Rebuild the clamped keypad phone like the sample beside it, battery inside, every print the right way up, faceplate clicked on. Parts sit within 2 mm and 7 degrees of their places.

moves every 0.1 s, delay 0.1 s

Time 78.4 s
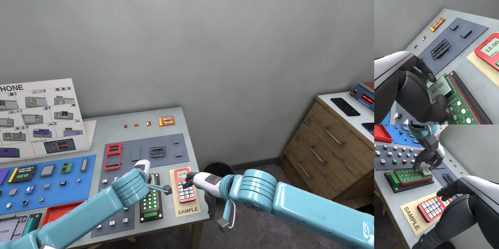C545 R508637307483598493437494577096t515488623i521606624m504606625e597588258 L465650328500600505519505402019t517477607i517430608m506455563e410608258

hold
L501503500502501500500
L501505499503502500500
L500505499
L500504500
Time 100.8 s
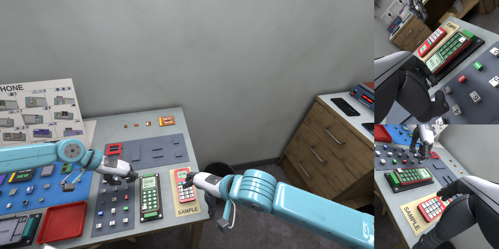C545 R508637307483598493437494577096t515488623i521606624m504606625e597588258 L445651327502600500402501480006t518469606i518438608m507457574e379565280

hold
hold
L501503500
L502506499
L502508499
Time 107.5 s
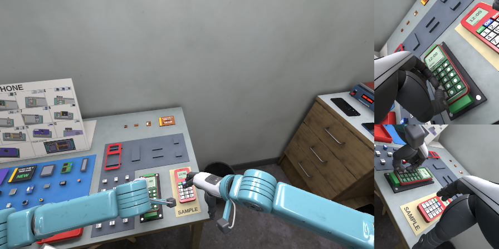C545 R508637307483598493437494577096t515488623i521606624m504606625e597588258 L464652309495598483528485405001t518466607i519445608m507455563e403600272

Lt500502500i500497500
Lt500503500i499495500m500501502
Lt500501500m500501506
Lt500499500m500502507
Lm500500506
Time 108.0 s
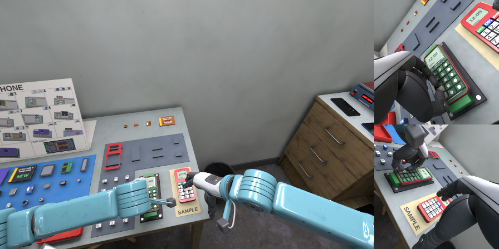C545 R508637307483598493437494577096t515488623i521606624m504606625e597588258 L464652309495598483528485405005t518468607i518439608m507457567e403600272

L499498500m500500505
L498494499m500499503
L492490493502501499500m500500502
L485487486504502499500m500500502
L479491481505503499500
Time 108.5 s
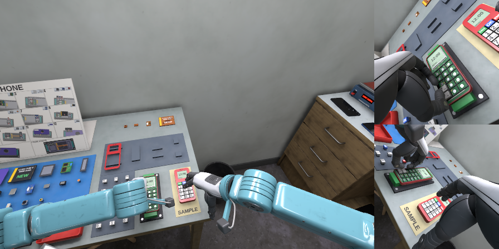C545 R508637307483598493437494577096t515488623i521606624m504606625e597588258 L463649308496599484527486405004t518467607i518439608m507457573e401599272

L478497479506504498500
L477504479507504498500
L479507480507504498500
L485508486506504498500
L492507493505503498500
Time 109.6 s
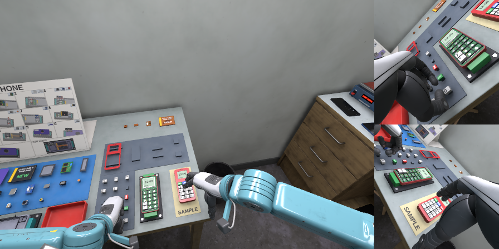C545 R508637307483598493437494577096t515488623i521606624m504606625e597588258 L450650296500600501518501402004t518467607i518439608m507457574e383586261

L501505502e501501503
L501507502e503503501
L501508502
L501508502
L501508502
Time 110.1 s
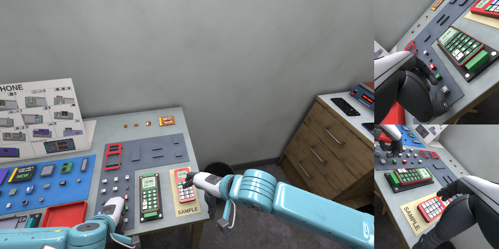C545 R507639305483598493437494577096t515488623i521606624m504606625e595590256 L449655295500600501518501402006t518469607i518438608m507457574e383588260

L500508501
L500506500501500500500
L500504500
L500502500
L500501500
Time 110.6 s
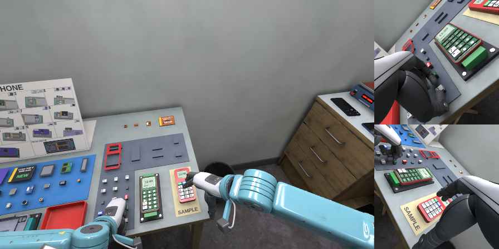C545 R507639305483598493437494577096t515488623i521606624m504606625e595590256 L449658296500600501518501402006t518469607i518438608m507457574e384589259

hold
hold
Lt499498500i500503500
Lt500495500i501506500
hold
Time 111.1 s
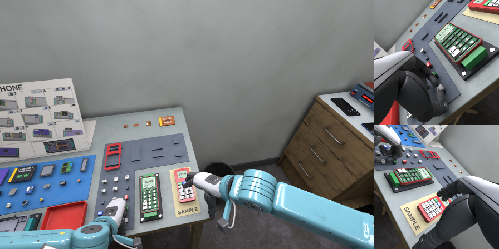C545 R507639305483598493437494577096t515488623i521606624m504606625e595590256 L449658295500600501518501402004t518468607i518439608m507457574e384590259

Li501506500
Lt500501500
Lt500501498i500503498m500500499
Lt500498498i500503497m500500497
L500497500t500497498
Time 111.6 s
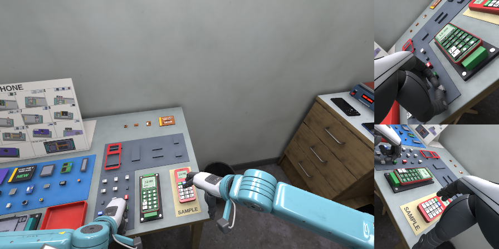C545 R507639305483598493437494577096t515488623i521606624m504606625e595590256 L449658296500600501518501402001t518467606i519445608m507457574e384589259

L501492500t501494498i501504498m500500497
L505484502498500499500i501505498m500500497
L510479505497499497500i501506497m500500497
L516479509496498495500t500493497m500500497
L521484511495498495500
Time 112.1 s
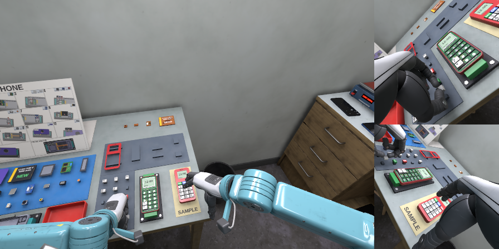C545 R507639305483598493437494577096t515488623i521606624m504606625e595590256 L453650297504600498519497402000t518466607i519445608m507457568e384589261

L524490513495499495500i501506497m500500497
L525496513495499494500e516512513
L525503513495498494500m500500497e517512512
L523508512496498494500
L515509508496499495500
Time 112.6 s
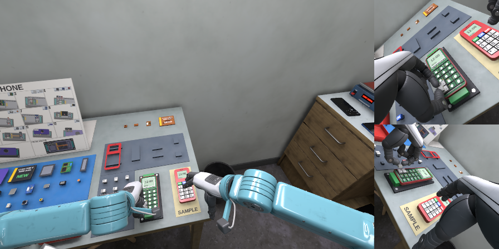C545 R507639305483598493437494577096t515488623i521606624m504606625e595590256 L465648303513599490521487403000t517466607i519445608m507457565e391595266

L506507504497499496500t501493496m500499499
L501504502498499497500
hold
hold
hold
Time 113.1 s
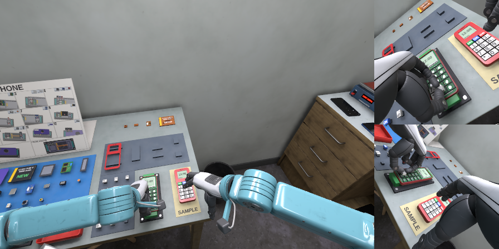C545 R508637307483598493437494577096t515488623i521606624m504606625e597588258 L469650307518597486522482404001t517466607i519444608m507456563e395595269

L500503500500499499500
L500506500500499498500
L500505500
L500503500
L499502500
L499501500
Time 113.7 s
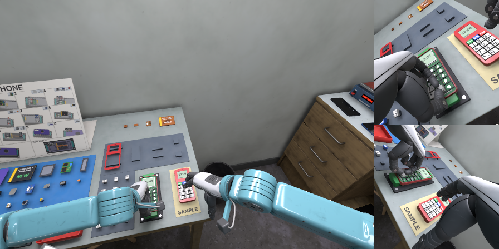C545 R508637307483598493437494577096t515488623i521606624m504606625e597588258 L469651307520597486522482404001t517466607i519444608m507456563e395595268

hold
L499501501
hold
L500500500
hold
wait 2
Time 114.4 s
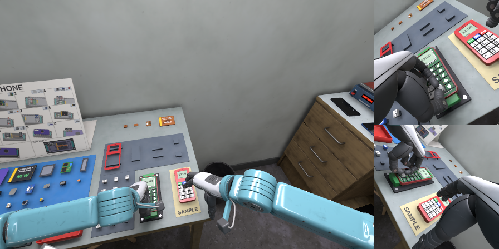C545 R508637307483598493437494577096t515488623i521606624m504606625e597588258 L469652307520597486522482404001t518466607i519444608m507456563e394595268

Lt501497498i501503498
Lt500501500i500501500
Li500499500
Lt500502500i500498500
Lt500503500i499495500m500500501
Lt500501500i499495500m500501505
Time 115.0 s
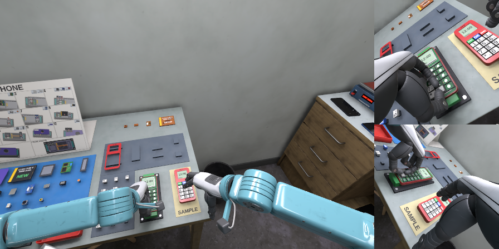C545 R508637307483598493437494577096t515488623i521606624m504606625e597588258 L469652307520597486522481404002t518467607i519444608m507456563e394595268

Lt500499500m500501507
Lm499501507
L500498500m499500505
L499495501m500500502
L496492503500503500500m500500502
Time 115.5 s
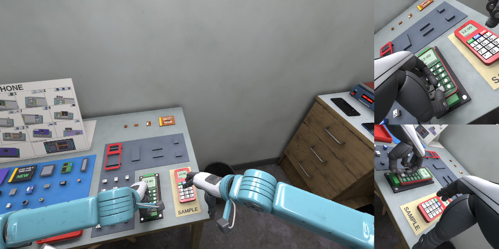C545 R508637307483598493437494577096t515488623i521606624m504606625e597588258 L469652307520597486522481404004t518467607i518439609m506457572e394595268

L492489506501508501500i500501499m500499502
L490489509502513502500
L487491511502517502500
L486494511502519502500
L486496511502520502500
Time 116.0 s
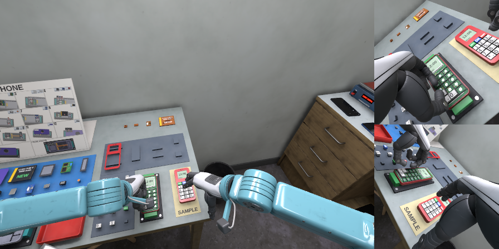C545 R508637307483598493437494577096t515488623i521606624m504606625e597588258 L465647310516598485506484401004t518467607i518439608m506456574e388587271

L486497512502520502500
L485498512502519501500
L485499512503519501500
L485500512503519501500
L485500511503519501500
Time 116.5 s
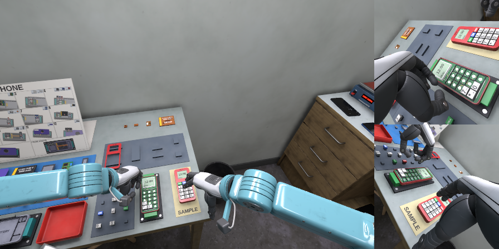C545 R508637307483598493437494577096t515488623i521606624m504606625e597588258 L457645316507599485471488405004t518467607i518439608m506456574e380574274

L484500512503519501500
L485501511503520500500
L485502511503520500500
L485502511503519500500
L485502511502519500500
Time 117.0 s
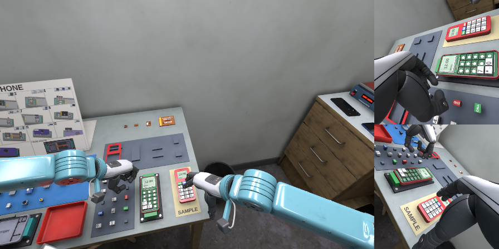C545 R508637307483598493437494577096t515488623i521606624m504606625e597588258 L448646322501599489440492421004t518467607i518439608m506456574e376564276

L484502511503520500500
L484503511503520500500
L485504511503520499500
L485504511503520499500
L485504511503520499500
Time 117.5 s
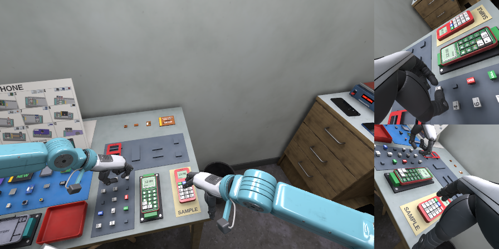C545 R508637307483598493437494577096t515488623i521606624m504606625e597588258 L440647329499600495416496446004t518467607i518439608m506456574e376560278

L486505511503520499500
L489505509502519498500
L493505506502517498500
L496504503502512498500
L498502500
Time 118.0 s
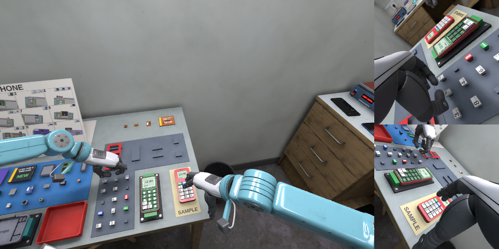C545 R508637307483598493437494577096t515488623i521606624m504606625e597588258 L434650334500600499403500477004t518467607i518439608m506456574e379564280

hold
L500500500
hold
L500501500t500501500i500499500
L501503499
L502507499500501501500i500499500
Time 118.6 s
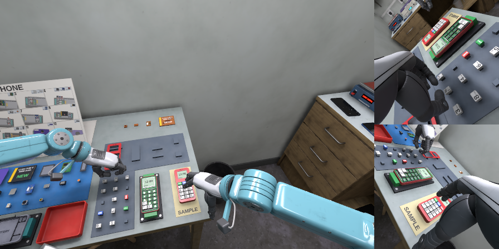C545 R508637307483598493437494577096t515488623i521606624m504606625e597588258 L433650334501600500402501481004t518467607i518439608m506456574e379565280

L502509499t500501500
L502508499500501500500
L501508499
L501508500
L501507500
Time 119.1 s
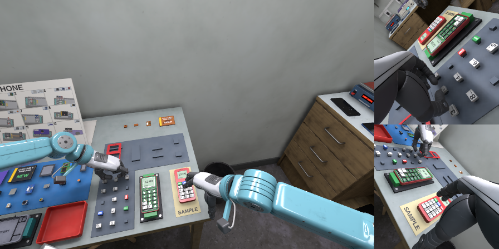C545 R508637307483598493437494577096t515488623i521606624m504606625e597588258 L434654333501600500401501483006t518468606i518438608m506456574e380567281

L500505500
L500503500
hold
hold
hold
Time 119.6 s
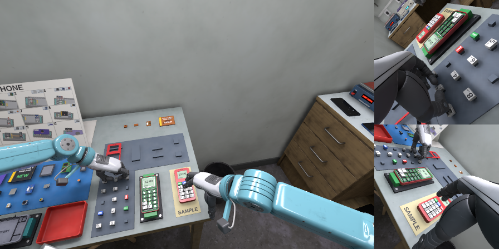C545 R508637307483598493437494577096t515488623i521606624m504606625e597588258 L434657334501600500402501483006t518468606i518438608m506456574e381569281

Lt500495500i500505500
hold
Li501505500
Li501505500
Lt500503499i500501499
Lt500500498i500503498m500500499
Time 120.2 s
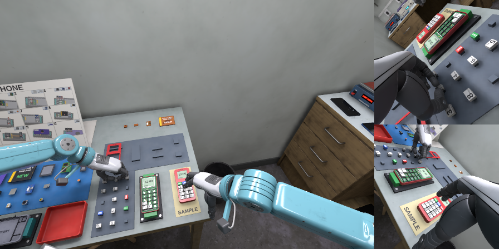C545 R508637307483598493437494577096t515488623i521606624m504606625e597588258 L434657334501600500402501483000t518465607i519443608m506456574e381569281

Lt501497497i501504497m500500497
Lt501495498i501505498
L501498500m500500497
L501494499t500494498i501506498m500500497
L503490498500497500500i501506497m500500497
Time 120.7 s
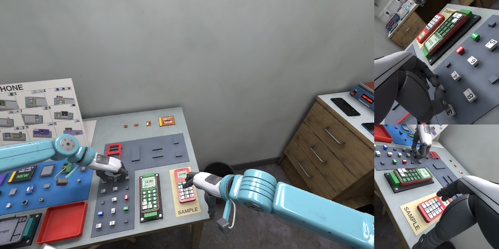C545 R508637307483598493437494577096t515488623i521606624m504606625e597588258 L434656333501600500402501483001t518466606i519444608m506456571e381569281

L506486496499492501500m500500497
L511486493498487502500
L514488491498483502500m500500497
L515490490498481501500
L516492489497480500500m500500497
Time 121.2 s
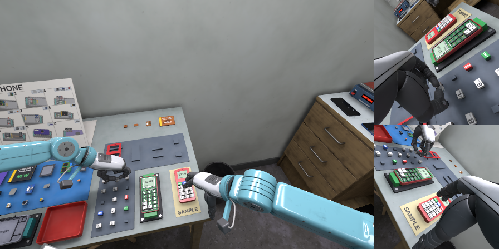C545 R508637307483598493437494577096t515488623i521606624m504606625e597588258 L439650330498600498407498463000t518466607i519444608m506456566e378563279

L517494489497480500500
L518495489497480501500
L517495489497480501500m500499498
L517497489497480500500
L517498489497480500500
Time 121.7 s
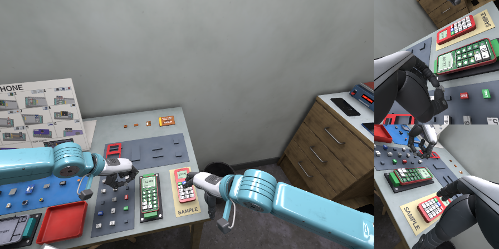C545 R508637307483598493437494577096t515488623i521606624m504606625e597588258 L449647323500600492428494431001t518466607i519444608m506455563e377563277

L517498490497480500500
L517498490497480500500e506516500
L517499489498480500500e508517501
L517499489498480500500e510521499
L517500488497481499500e512524498
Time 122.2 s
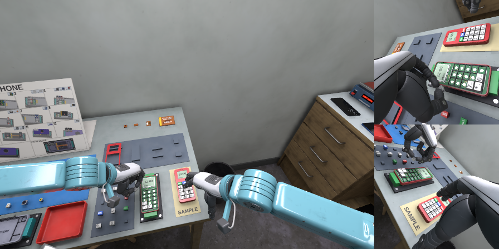C545 R507638305483598493437494577096t515488623i521606624m504606625e595589256 L457647315503599487457490410001t518466607i519444608m506455562e379574275

L517501488497481499500e513525498
L517502488497481499500
L517502489497480499500
L516503489497480499500
L516504488498481499500
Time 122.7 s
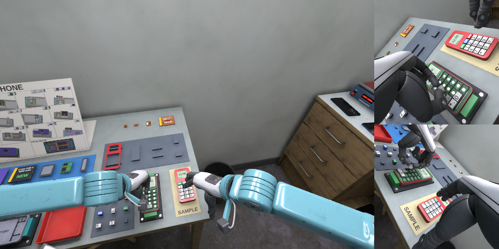C545 R507639305483598493437494577096t515488623i521606624m504606625e595590256 L465648310510598484488486402001t518466607i519444608m506455562e386585274

L516506488498481498500
L513507490498482498500
L508506495498484499500
L503505498499489499500
L501503499
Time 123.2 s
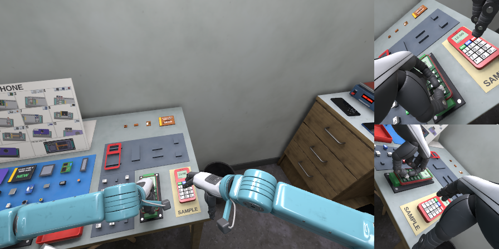C545 R507639305483598493437494577096t515488623i521606624m504606625e595590256 L472650305518597485519482403001t518466607i519444608m506455562e396597270

L500501499500499500500
L500500500
hold
hold
L500503500500499499500
L500505500501497499500
